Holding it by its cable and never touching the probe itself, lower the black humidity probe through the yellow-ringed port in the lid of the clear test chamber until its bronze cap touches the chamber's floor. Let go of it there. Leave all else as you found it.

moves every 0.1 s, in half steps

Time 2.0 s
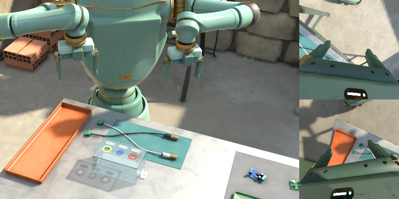C539 R450707535500600500595500530110e380672546 L540718550500600500595500530110e598670593

R499498502500500500491
R503500500500506500500
R511502496500516500484 L499498502
R524506491500526500500
R536510486500534500490
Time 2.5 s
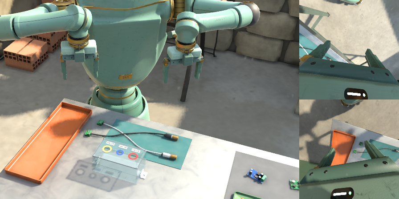C539 R453708533500600500599500516082e383672544 L540718550500600500595500530110e598670593

R547512480500538500500
R554514478500540500491
R555516476498540499500
R555516476498538499491
R557514478498538499500
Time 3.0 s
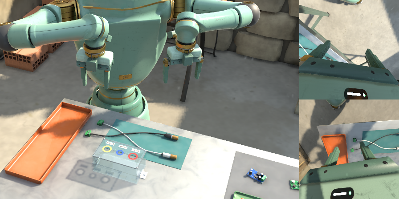C539 R467712527500600500598500481064e395674537 L540718550500600500595500530110e598670593

R557514478500538500491
R557516478500538500500
R555516476498538499491
R555514476497540500500
R555514476498540499490
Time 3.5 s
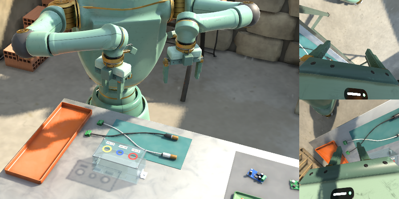C539 R482716521500600500585501447036e410677532 L540718550500600500595500530110e598670593

R558516476498538499500
R556516475498538499491
R555516476498540499500e558518495
R554518478498540499500e559524496
R554524478498538499500
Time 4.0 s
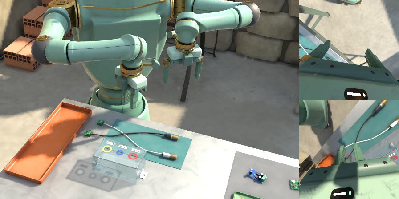C539 R497721514500600500561500421027e426681530 L540718550500600500595500530110e598670593

R551528478498538499500
R547532480497538500500
R543540482497538500500
R537546485498538499500
R529552488498540499500
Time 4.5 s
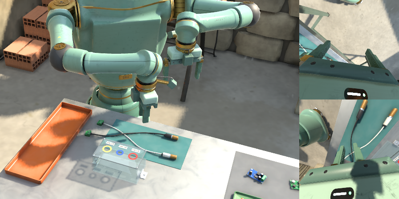C539 R508732509500600500530500404027e439688531 L540718550500600500595500530110e598670593

R519548493498540499500
R510540495500540500500
R504530498500534500500
R502520501498528499500
R500510500498518499500e498502499
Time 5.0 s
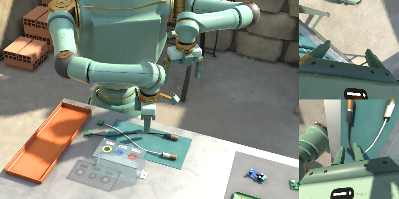C539 R510740508500600500501500400027e442695532 L540718550500600500595500530110e598670593

R497502500500508500500
hold
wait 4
R500498503
hold
hold
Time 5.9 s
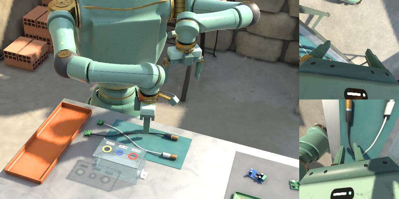C539 R510741508500600500497500400027e442694532 L540718550500600500595500530110e598670593

hold
R500502500
R500506500
R500510500
R500510500498500499493
R500510500
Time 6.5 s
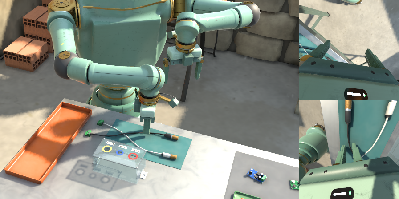C539 R510743508500600500497500400020e442695532 L540718550500600500595500530110e598670593

R500510500
R500510500
R500510500
R499510502
R499510502
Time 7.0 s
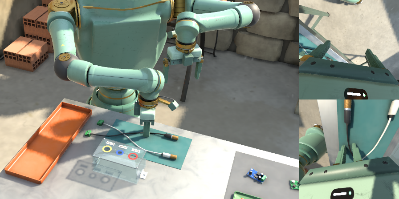C539 R510745508501600500497500400020e442697532 L540718550500600500595500530110e598670593

R499510502
R499498502
hold
hold
hold
hold
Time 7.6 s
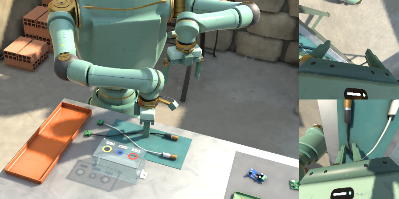C539 R510745508500600500497500400020e442697532 L540718550500600500595500530110e598670593

hold
hold
R500498500500500500480
hold
hold
hold
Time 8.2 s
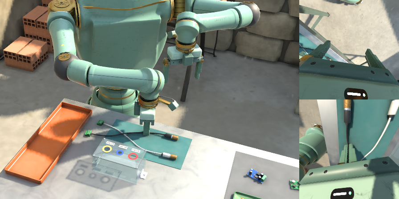C539 R510745508500600500497500400003e442697532 L540718550500600500595500530110e598670593

hold
hold
hold
R499488502497500500500
R499476502493500499500
R499460502486502495500
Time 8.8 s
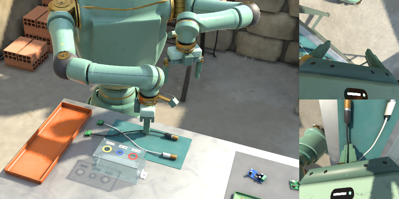C539 R510742508501600496497496400003e441696532 L540718550500600500595500530110e598670593

R499444502481502494500
R496428499477500493500
R491420495474500493500e471446493
R484416491474500493500
R478416489474500493500
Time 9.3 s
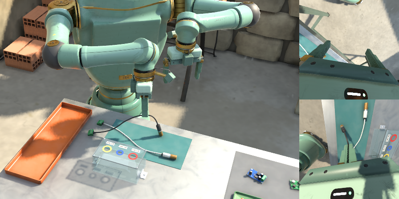C539 R508723506507596474495474403003e434685530 L540718550500600500595500530110e598670593

R475422486475500492500
R475434486477500493500
R479454490481500494500e470468503
R487470494487500497500e478472504
R494484498493500499500
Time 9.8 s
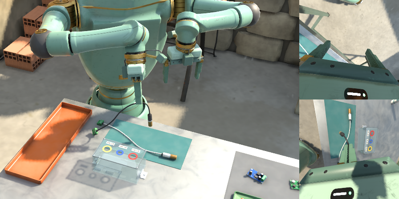C539 R503710504512590458494459409003e425675531 L540718550500600500595500530110e598670593

R499496502497500500500
hold
hold
hold
hold
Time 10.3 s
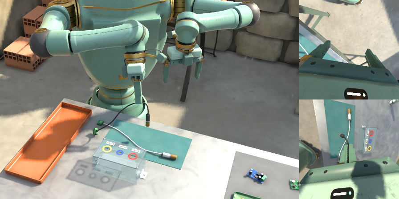C539 R503710504512590457494458410003e425675531 L540718550500600500595500530110e598670593

hold
hold
hold
hold
hold
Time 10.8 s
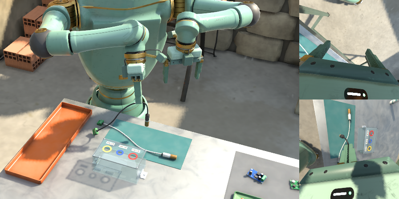C539 R503710504512590458494458409003e425675531 L540718550500600500595500530110e598670593

hold
hold
hold
hold
hold
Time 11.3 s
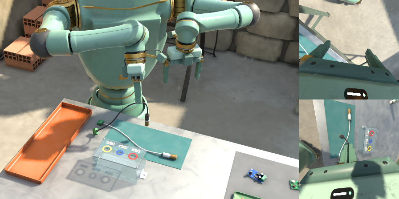C539 R503710504512590458494458409003e425675531 L540718550500600500595500530110e598670593

hold
hold
R492492493500498500500
R486484483500496500500
R474476469501492498500
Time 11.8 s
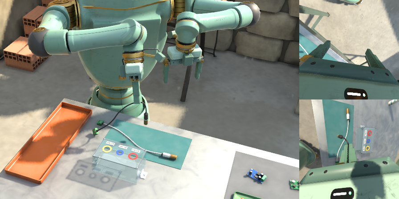C539 R501708501513590458496458409003e424674531 L540718550500600500595500530110e598670593

R463474457500488497500
R454478444498486499500
R446482437500486500500
R443488434500488500500
R445494436500492500500
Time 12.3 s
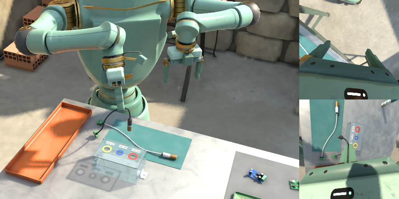C539 R488703486519590460506458409003e413674532 L540718550500600500595500530110e598670593

R445500436
R446500437
R450500445
R456498453
R468498467
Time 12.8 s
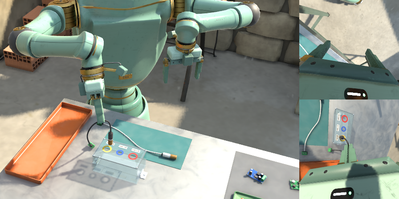C539 R476703472519590461507459409003e408675533 L540718550500600500595500530110e598670593

R482498479
R492498491
hold
hold
hold
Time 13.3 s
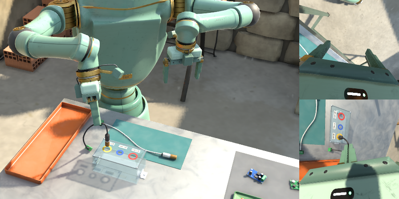C539 R473703469519590460507458409003e408675533 L540718550500600500595500530110e598670593

hold
hold
hold
hold
hold
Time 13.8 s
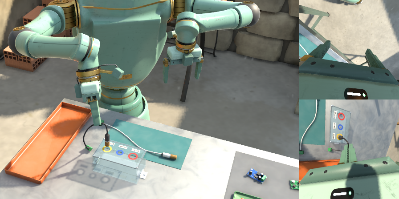C539 R473703469519590460507458409003e408675533 L540718550500600500595500530110e598670593

hold
hold
hold
hold
hold
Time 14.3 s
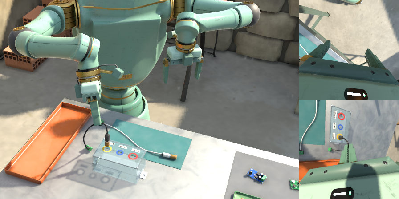C539 R473703469519590460507458409003e408675533 L540718550500600500595500530110e598670593

hold
hold
hold
R499500502
R498502499
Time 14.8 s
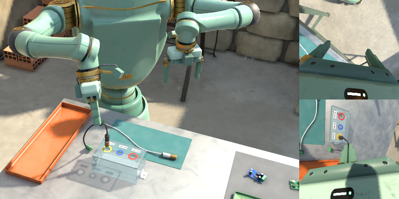C539 R473704469519590460507458409003e408675533 L540718550500600500595500530110e598670593

R498504499
R501506498
R500506500
R500506500
R498508499
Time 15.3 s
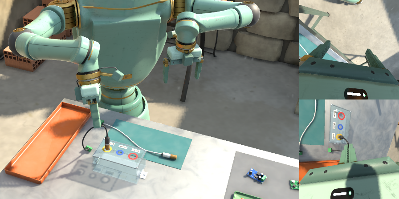C539 R473705468519590460507458409003e408676533 L540718550500600500595500530110e598670593

R500510500
R499512502
R499512502
hold
hold
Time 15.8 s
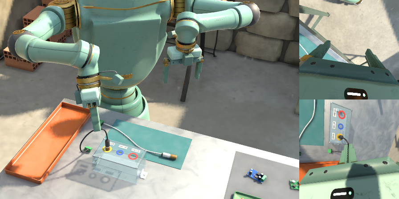C539 R473708468519590460507458409003e407678533 L540718550500600500595500530110e598670593

R500498503
hold
hold
hold
hold
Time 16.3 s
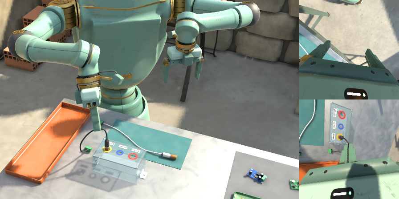C539 R473708468519590460507458409003e407678533 L540718550500600500595500530110e598670593

hold
hold
R500504500
R499512502
R499524502
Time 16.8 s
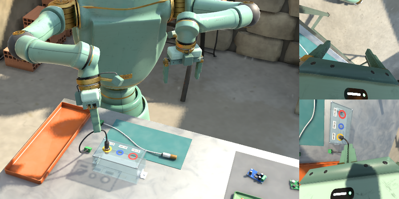C539 R473710468519590460507458409003e407679533 L540718550500600500595500530110e598670593

R499532502
R500536503
R502536501
R500532503
R499528502
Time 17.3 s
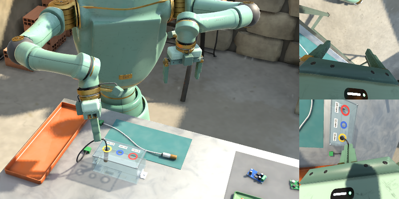C539 R473719468519590460507458409003e406684532 L540718550500600500595500530110e598670593

R499522502
R500516500e501518498
R502512501
R500510503
hold
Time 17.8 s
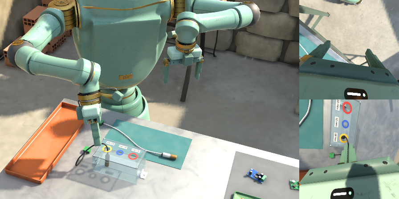C539 R473723468519590460507458409003e405687532 L540718550500600500595500530110e598670593

hold
hold
hold
hold
hold
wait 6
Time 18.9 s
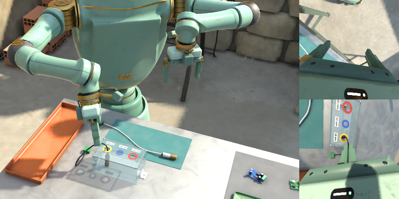C539 R473723468519590460507458409003e405687532 L540718550500600500595500530110e598670593

hold
hold
hold
R500500500500500500515
hold
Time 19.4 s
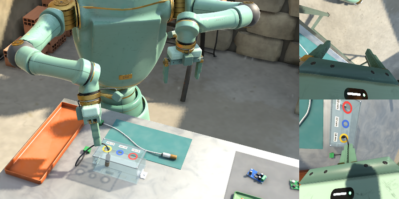C539 R473723468519590460507458409009e405687532 L540718550500600500595500530110e598670593

hold
hold
R500496503500500500504
R498486506
R495474509500500500523
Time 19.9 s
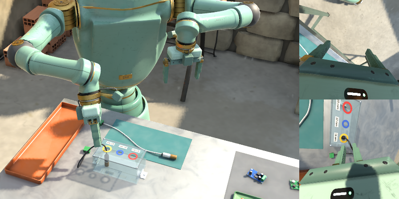C539 R473723469519590460507459409022e405687532 L540718550500600500595500530110e598670593

R491452516
R489434522500500500530
R489426525
R489430525500500500516
R491446519
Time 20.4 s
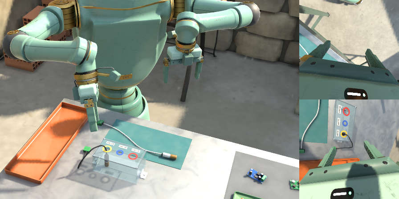C539 R471707474519590460507458409090e402678534 L540718550500600500595500530110e598670593

R494464513
R499482507
hold
hold
R499500502
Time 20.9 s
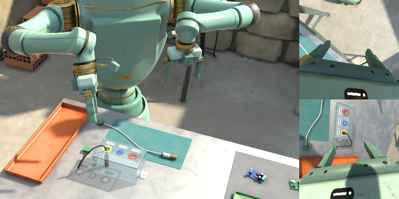C539 R470702475519590460507458409090e402676534 L540718550500600500595500530110e598670593

hold
hold
hold
hold
hold
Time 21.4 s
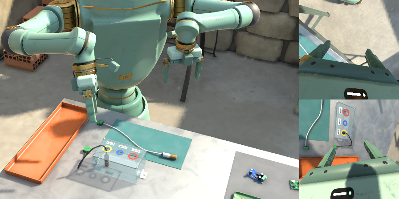C539 R470702475519590460507458409090e401676534 L540718550500600500595500530110e598670593

hold
hold
hold
hold
hold
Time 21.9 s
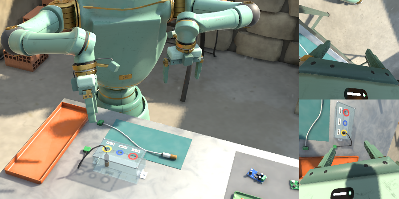C539 R470702475519590460507458409090e401676534 L540718550500600500595500530110e598670593

done
